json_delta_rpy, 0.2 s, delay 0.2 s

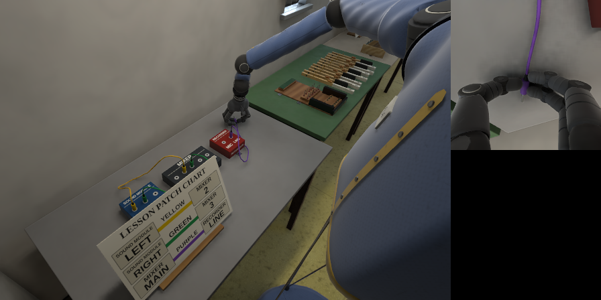R 656 -680 786, 11 -14 -98, 79 61 0, 8, tips 0 -17 159, 15 13 160, -15 13 161. Base. Camera 272 409 1665, 27 -67 -69, -91 -40 4

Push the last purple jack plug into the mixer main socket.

{"arm": {"grip": 0.00, "thumb": {"thumb_x": 0.0, "thumb_y": 2.5, "thumb_z": -1.2}, "index": {"index_x": 0.0, "index_y": -1.5, "index_z": -1.2}, "middle": {"middle_x": 0.0, "middle_y": -1.9, "middle_z": -0.6}}}
